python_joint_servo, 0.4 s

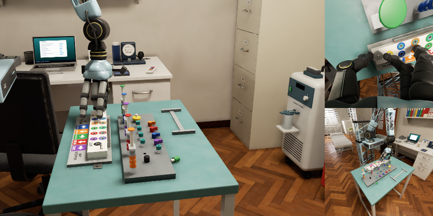R joints -17 25 -23 136 14 22 98, 488 -49 59, -3 -7 -100, -43 -90 8, 25, tips 0 -27 175, 30 98 175, 0 22 178, -30 99 175. Torso joints 521. Camera 395 -1228 466, 25 91 -34, 96 -27 -1
arm.servo_j([-0.295, 0.438, -0.404, 2.381, 0.244, 0.390, 1.711])
arm.gripper.move(0.025)
arm.move_thumb(0.000, -0.027, 0.175)
arm.move_index(0.030, 0.098, 0.175)
arm.move_middle(0.000, 0.022, 0.178)
arm.move_ring(-0.030, 0.099, 0.175)
torso.move(0.521)

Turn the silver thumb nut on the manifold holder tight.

arm.servo_j([-0.294, 0.438, -0.404, 2.381, 0.245, 0.390, 1.712])
arm.gripper.move(0.038)
arm.move_thumb(0.000, -0.033, 0.176)
arm.move_index(0.030, 0.118, 0.163)
arm.move_middle(0.000, 0.029, 0.178)
arm.move_ring(-0.030, 0.114, 0.165)
